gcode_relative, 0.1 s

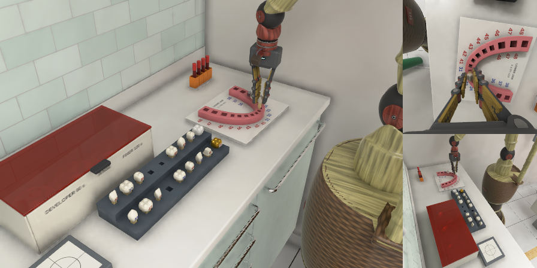R 468 -185 95, 0 0 -100, 99 11 0, 15. Camera 30 828 710, 45 -68 -58, -83 -56 0

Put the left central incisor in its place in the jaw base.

G91 G1 X0.0 Y0.0 Z-3.0 A0.0 B0.0 C0.0 S0.0
